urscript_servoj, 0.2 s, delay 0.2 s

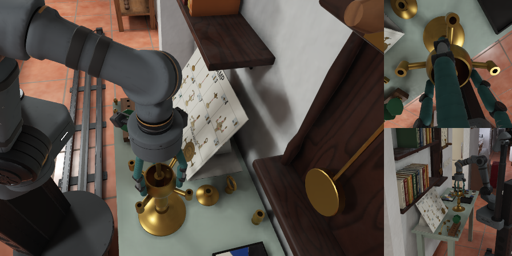R joints 21 -35 7 107 -22 78 -39, 492 15 194, -1 0 -100, 52 -86 -1, 81. Torso joints 656. Base. Camera 617 -273 726, -13 65 -75, 97 25 5
servoj([0.3712, -0.6133, 0.1213, 1.8757, -0.3797, 1.3598, -0.6856])
rq_move(93)
set_torso([0.656])
set_base([0.000, 0.000, 0.0000])

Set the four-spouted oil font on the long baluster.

servoj([0.3768, -0.6208, 0.1524, 1.9537, -0.3336, 1.2246, -0.6391])
rq_move(116)
